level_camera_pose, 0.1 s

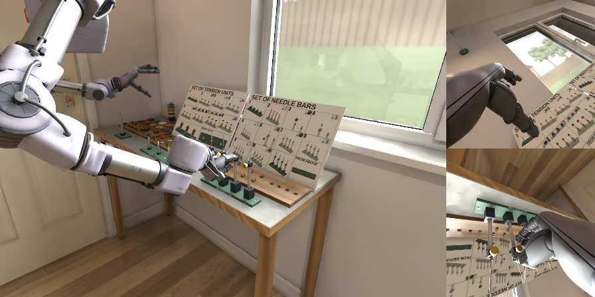R 26 309 706, 71 0 70, -41 82 41, 20, tips 15 29 124, 22 64 125, 5 64 126, -11 40 66, -27 38 59. L -311 136 1174, 87 37 32, -39 92 1, 96, tips 15 12 123, 26 -105 124, 5 -106 125, -16 -106 122, -40 -102 103. Base. Camera 434, 0 35 94, 100 -1 0
R506577427571500570459582541020t500500500i500500500m500500500r500500500l500500500 L422534544587537532461592501096t500500500i500500500m500500500r500500500l500500500 B500500500

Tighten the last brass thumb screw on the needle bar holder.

R506577426571500570474593526020 L422534544587537532460592501096
